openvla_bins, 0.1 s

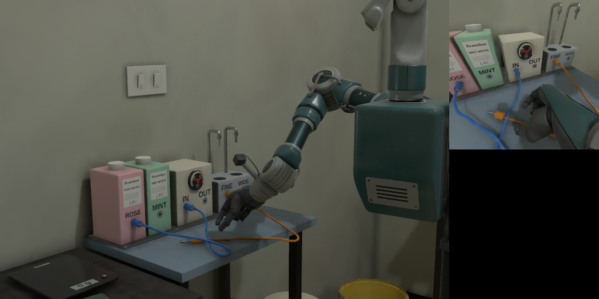R -10 198 1506, -58 81 1, -19 -15 97, 20, tips 15 22 124, 15 71 125, 6 43 74, -10 40 66, -22 39 59. Base. Camera 511, -1 -98 -18

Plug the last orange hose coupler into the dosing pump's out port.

128 131 128 129 126 128 53 128 128 128 128 128 128 128 128 128 128 128 128 128 128 128 128 128 128
